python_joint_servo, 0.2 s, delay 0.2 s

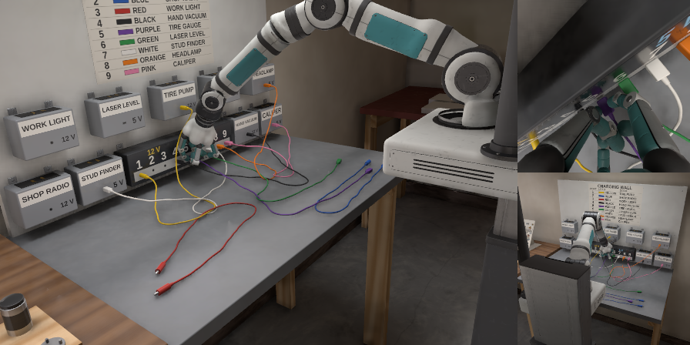R joints -14 58 70 -27 20 -142, 843 150 77, 56 -3 -83, -83 3 -56, 39, tips 0 28 99, 14 4 144, 16 22 109, -16 22 108, -15 4 144. Torso joints 752. Base. Camera -191 1038 526, 60 -71 -36, -78 -63 -5
arm.servo_j([-0.236, 1.020, 1.229, -0.466, 0.352, -2.474])
arm.gripper.move(0.039)
arm.move_thumb(0.000, 0.028, 0.099)
arm.move_index(0.014, 0.004, 0.144)
arm.move_middle(0.016, 0.022, 0.109)
arm.move_ring(-0.016, 0.022, 0.108)
arm.move_little(-0.015, 0.004, 0.144)
torso.move(0.752)
base.move(0.000, 0.000, 0.000)

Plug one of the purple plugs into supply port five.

arm.servo_j([-0.227, 1.006, 1.260, -0.435, 0.312, -2.540])
arm.move_thumb(0.000, 0.028, 0.100)
arm.move_index(0.002, -0.001, 0.139)
arm.move_little(-0.003, -0.001, 0.139)
